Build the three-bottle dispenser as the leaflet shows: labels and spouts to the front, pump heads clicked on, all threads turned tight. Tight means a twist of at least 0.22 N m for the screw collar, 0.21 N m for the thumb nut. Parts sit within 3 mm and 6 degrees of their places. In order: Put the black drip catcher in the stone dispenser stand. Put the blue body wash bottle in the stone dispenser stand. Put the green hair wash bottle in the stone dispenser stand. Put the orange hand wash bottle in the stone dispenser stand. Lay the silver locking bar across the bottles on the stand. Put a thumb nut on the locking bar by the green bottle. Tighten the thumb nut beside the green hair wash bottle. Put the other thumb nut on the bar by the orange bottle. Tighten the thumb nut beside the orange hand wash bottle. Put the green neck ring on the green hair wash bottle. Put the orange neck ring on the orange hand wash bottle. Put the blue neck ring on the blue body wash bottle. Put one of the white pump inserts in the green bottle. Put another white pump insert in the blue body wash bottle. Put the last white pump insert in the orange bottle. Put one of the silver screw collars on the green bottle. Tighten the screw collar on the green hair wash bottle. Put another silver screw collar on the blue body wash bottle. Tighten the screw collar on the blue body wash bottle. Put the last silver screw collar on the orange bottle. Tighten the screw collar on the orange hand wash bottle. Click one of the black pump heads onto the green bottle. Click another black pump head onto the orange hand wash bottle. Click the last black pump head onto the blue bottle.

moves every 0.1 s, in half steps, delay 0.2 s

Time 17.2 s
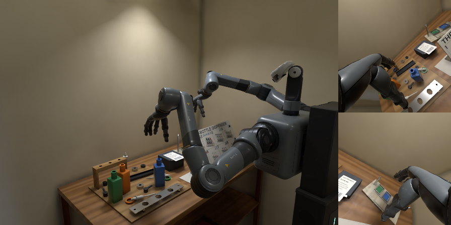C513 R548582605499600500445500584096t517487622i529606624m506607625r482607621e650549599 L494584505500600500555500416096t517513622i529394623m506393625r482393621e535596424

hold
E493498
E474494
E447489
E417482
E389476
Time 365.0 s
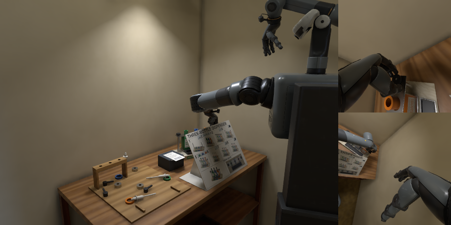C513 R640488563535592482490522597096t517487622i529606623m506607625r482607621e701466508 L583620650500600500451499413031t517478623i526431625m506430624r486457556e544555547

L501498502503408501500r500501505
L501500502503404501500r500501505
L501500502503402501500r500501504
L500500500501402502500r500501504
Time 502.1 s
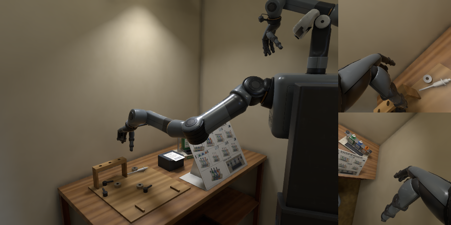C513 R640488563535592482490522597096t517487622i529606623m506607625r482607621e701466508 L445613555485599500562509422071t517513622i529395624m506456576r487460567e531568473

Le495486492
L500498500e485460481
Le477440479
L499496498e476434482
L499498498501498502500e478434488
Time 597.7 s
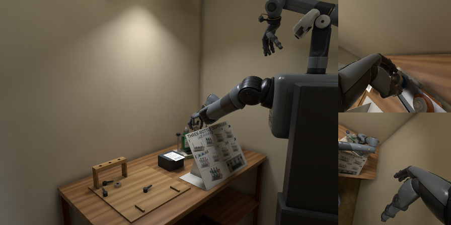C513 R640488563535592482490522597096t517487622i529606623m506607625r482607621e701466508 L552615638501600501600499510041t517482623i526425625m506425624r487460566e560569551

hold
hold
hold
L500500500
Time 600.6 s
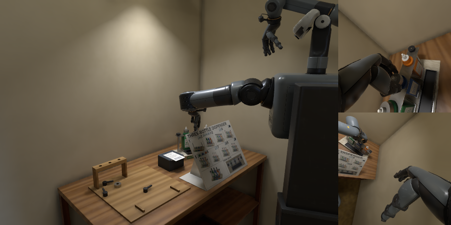C513 R640488563535592482490522597096t517487622i529606623m506607625r482607621e701466508 L553615638500600500467500406028t516477624i525432625m506433624r487458557e529549529

Lt501493499i500503500m500502500
Lt500501500i500499500m500499500r500501500
L500502500500492500500t500501500i500499500r500501500
L498504501498462501500t500502500i500498500m500498500e502526489
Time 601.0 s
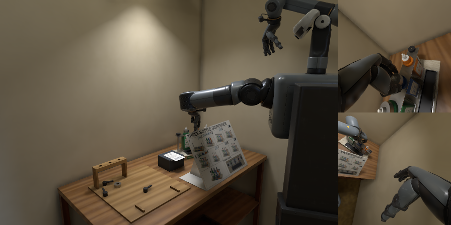C513 R640488563535592482490522597096t517487622i529606623m506607625r482607621e701466508 L553615638500600500467500406029t516477624i526431625m506433624r486457557e529549529

L498502501500432500500t500502500i500498500m500498500
L500498500502412499500t500504500i500495500m500495500
L501496502503402501500t501503500m500495500r500501505
L502496503501398502500
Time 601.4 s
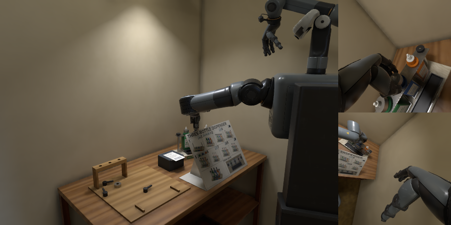C513 R640488563535592482490522597096t517487622i529606623m506607625r482607621e701466508 L552616637500600499502499400034t516480624i526429625m506430624r487458557e530553527

L501498502501396502500t501500500r500500506
L501498502502394503500m500499501r500501505
L503498501501394502500r500501504e575530568
L503496501499396503500m500499500
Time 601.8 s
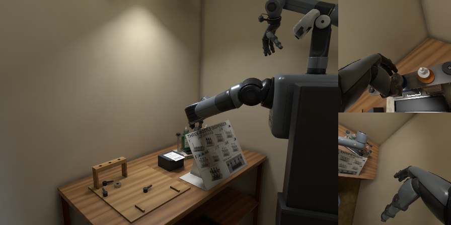C513 R640488563535592482490522597096t517487622i529606623m506607625r482607621e701466508 L552616638501600500571499429040t517482624i526425625m506426624r487459563e537564533

L502494499499396503500r500500501
L503496498499398503500r500500501e593494573
L503496498499408503500
L502496499499440503500
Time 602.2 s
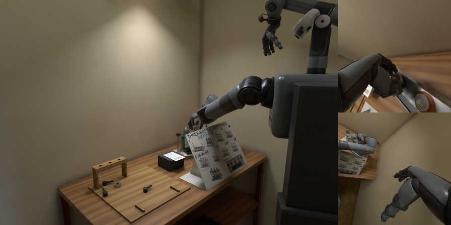C513 R640488563535592482490522597096t517487622i529606623m506607625r482607621e701466508 L552616638501600500600499500041t517482624i526425625m506425624r487460566e555569547

hold
hold
L499498498500500500500
hold
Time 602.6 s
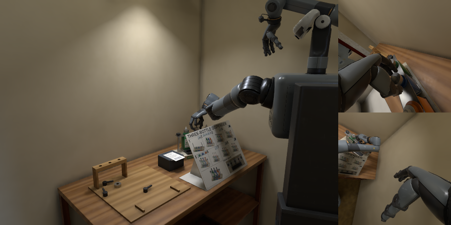C513 R641488563535592482490522597096t517487622i529606623m506607625r482607621e701466508 L552615638500600500594500535041t517482624i526425625m506425624r487460567e568566557

Lt500497500i500503500m500502500
L503500501t500495500i499506500m500505500
Lt500495500i499506500
Lt500495500i499507500m500505500
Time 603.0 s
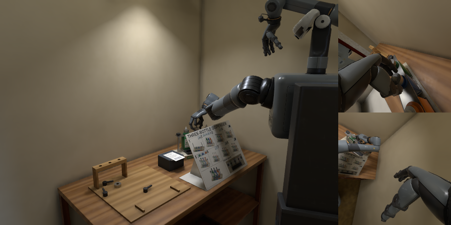C513 R640488563535592482490522597096t517487622i529606623m506607625r482607621e701466508 L552615638500600500594500535038t517481624i526426625m506426624r487460567e568566557

Lt500496500i500501499m500505500
Lt500501500m500505500
Lt500497499i500505499m500501500
Lt501489498i499509499m500503499r500499498
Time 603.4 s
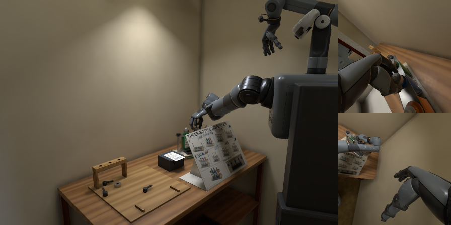C513 R640488563535592482490522597096t517487622i529606623m506607625r482607621e701466508 L552615638500600500594500535031t517477624i526430625m506431625r487460567e568566557

L503500501500504500500t501485497i499510499m500505498r500500497
L501500502500536500500r500500497
L498500501500576500500t501486497i499510498m500506498r500500497
L498502501500596500500t502485496i499511497m500507497r500500497
L498502501499602498500t502483496i499512497m500508497r500500497e405492430
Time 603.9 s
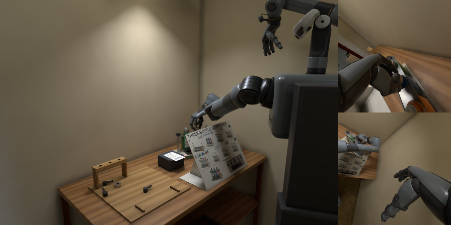C513 R640488563535592482490522597096t517487622i529606623m506607625r482607621e701466508 L552615638500600500597500524028t517476624i526431625m506431625r487460564e565568554

L498502501499604498500t502482495r500500497
L499502503499604498500t503481495
L499502503499604498500r500499497
L498504501499604498500e440450448
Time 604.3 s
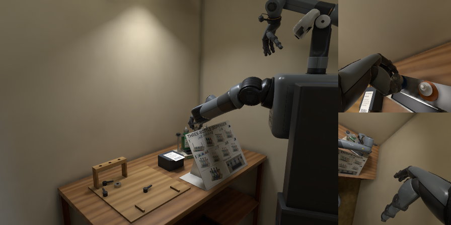C513 R640488563535592482490522597096t517487622i529606623m506607625r482607621e701466508 L552615638500600500587500450028t516476624i525432625m506432624r487460560e544567539

L498504501499602498500
L498504501499600498500r500499499
L498504501499590498500
L498504501499578498500e491456508
